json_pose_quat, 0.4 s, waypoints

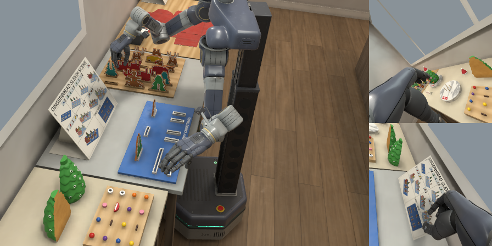R 479 8 1102, -2 3 -100, 85 53 0, 11, tips 15 29 125, 15 65 126, 7 44 74, -10 40 66, -21 39 60. L 233 698 1169, 39 27 -88, -73 -49 -48, 96, tips 15 12 123, 21 -106 124, 4 -106 125, -13 -107 122, -28 -104 102. Base. Camera 283 1578 2128, -6 -75 -66, -100 2 6
{"right": {"position": [0.479, 0.008, 1.102], "rotation": [0.015, -0.486, -0.874, -0.010], "gripper": 0.011, "thumb": [0.015, 0.029, 0.125], "index": [0.015, 0.065, 0.126], "middle": [0.007, 0.044, 0.074], "ring": [-0.010, 0.040, 0.066], "little": [-0.021, 0.039, 0.060]}, "left": {"position": [0.233, 0.698, 1.169], "rotation": [0.220, -0.856, 0.454, -0.113], "gripper": 0.096, "thumb": [0.015, 0.012, 0.123], "index": [0.021, -0.106, 0.124], "middle": [0.004, -0.106, 0.125], "ring": [-0.013, -0.107, 0.122], "little": [-0.028, -0.104, 0.102]}, "base": [0.000, 0.000, 0.000]}

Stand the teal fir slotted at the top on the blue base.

{"right": {"position": [0.528, -0.133, 1.099], "rotation": [0.012, -0.346, -0.938, -0.004], "middle": [0.007, 0.044, 0.075], "ring": [-0.010, 0.040, 0.065]}}
